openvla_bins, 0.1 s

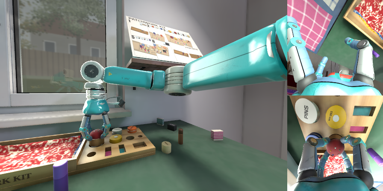R -165 137 340, 0 100 5, -39 5 -92, 39, tips 0 -25 122, 26 0 122, 0 27 122, -26 0 122. L -415 16 56, -1 100 4, -14 -4 99, 67, tips 0 40 124, 96 0 109, 0 -40 123, -96 0 109. Base. Head -36 2. Camera 987, 0 -100 -4

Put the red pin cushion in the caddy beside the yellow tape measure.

129 129 128 128 128 128 50 128 128 128 128 128 128 128 128 128 128 128 128 128 128 128 128 128 128 134 128 128 128 128 128 128 128 128 128 128 128 128 128 128 128 128 128
